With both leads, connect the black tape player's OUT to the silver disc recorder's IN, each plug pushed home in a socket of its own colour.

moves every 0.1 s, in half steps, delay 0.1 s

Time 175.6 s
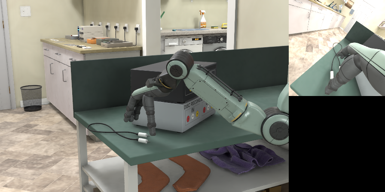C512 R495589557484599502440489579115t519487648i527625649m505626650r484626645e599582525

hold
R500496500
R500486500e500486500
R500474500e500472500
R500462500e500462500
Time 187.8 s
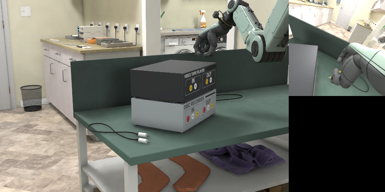C512 R565550676474596486451500587013t523534628i523579630m508552590r487548580e607529580

R548578556498508504500
R537588545498508504500
R526594536500508503500
R512602524500506503500
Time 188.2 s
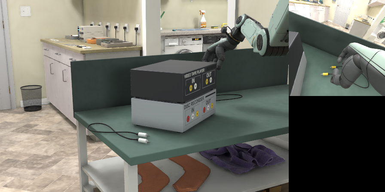C512 R575567687470594484455501589013t523534628i523579630m508552590r487548580e613524586

R497606514501504501500
R483600502501504501500
R472584494501504501500
R475556491
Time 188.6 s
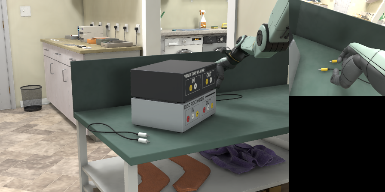C512 R575589690467593484458501591013t523534628i523579630m508552590r487548580e613521589

R486526494
hold
hold
hold
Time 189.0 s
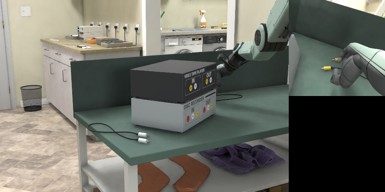C512 R572594689467593485459500591013t523534628i523579630m508552590r487548580e612521589

R478520494502502496500
R458538488502506493500
R455544485502506493500
R466536491503504494500
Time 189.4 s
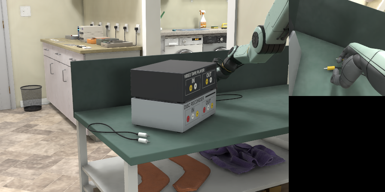C512 R567599688470594486461501592013t523534628i523579630m508552590r487548580e609522587

R483530494
R496522498
R501520501
R499518501
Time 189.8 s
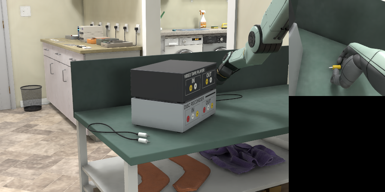C512 R564606687471595488462500592013t523534628i523579630m508552590r487548580e606522588

R500512500
hold
Rt499499501
Ri500501501
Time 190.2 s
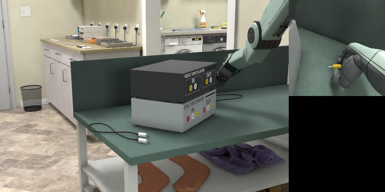C512 R564607687471595488462500593012t523534628i523579630m508552590r487548580e606519590

Rt499501501i500499501
Rt499504501i500496501
R499504499
Rt499504500i500495500
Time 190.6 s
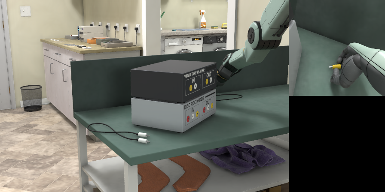C512 R564607687471595488462500593010t523536629i523577631m508552590r487548580e606519590

R500504497i501495500
R500504497t500502500i501495500
Ri501495500
Rt500498500i500500499
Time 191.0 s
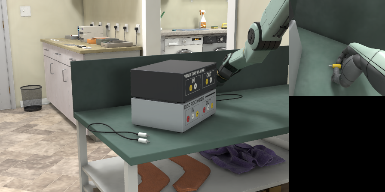C512 R564607687471595488462500593004t523538628i524571631m508552590r487548580e606519589

Rt500502499i500497498m500500498r500500498
Rt501506497i501494496m500499496r500500496
Rt500508497i501492496
Rm500500496r500500496
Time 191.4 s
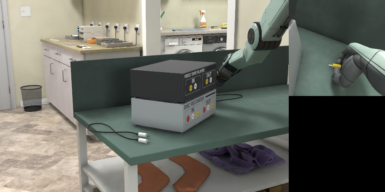C512 R564607687471595488462500593002t523539627i525569629m508552587r487548577e606519590

R499500499t500509497i501492498m500500496r500500497
R500494500m500500496r500500497
R500484500t500508497i501493498m500500496r500501497
R506468497499504501500t500505498i500496498m500500496r500501497
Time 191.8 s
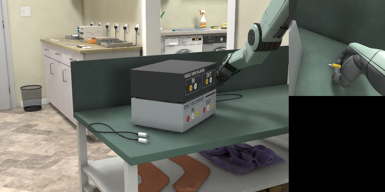C512 R564606687471595488462500592001t523540628i525568630m508552582r487548573e606520589

R513458493497508500500t500504499i500497499m500500496r500501497
R523456486494512500500t500504498m500500496r500501497
R535460475492518500500t501506498i501495498m500501497r500501497
R545466469489522500500t501507497i501494497r500501498
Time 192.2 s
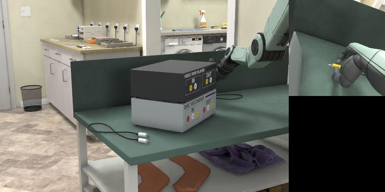C512 R567597685470595487469503595001t523540628i524568631m508552577r487550569e607528582

R550472463487524501500t501508496m500502499r500502499
R551474455490524501500t501509496i502492496
R551476446490526501500r500501499
R550474439490526498500i502491496
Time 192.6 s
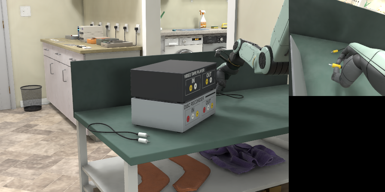C512 R578591676467594487487510599002t523540628i525568630m508554576r487552568e611538570

R547474433492528497500t500511495i501490495
R540474426493528498500
R532472417493530498500
R525470410494532497500
